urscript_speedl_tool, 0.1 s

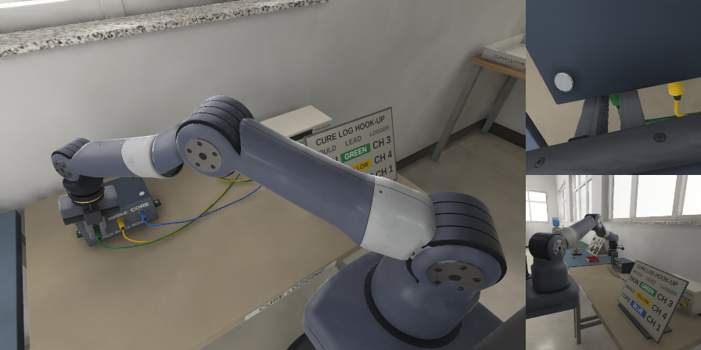R -407 588 460, -18 98 -3, 84 17 51, 13. Base. Camera 645, 0 66 75, 100 1 0

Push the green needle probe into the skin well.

speedl(in_tool([0.000, 0.000, 0.000, 0.00, 0.00, 0.00]), a=5)
rq_move(203)
set_base([0.000, 0.000, 0.00])
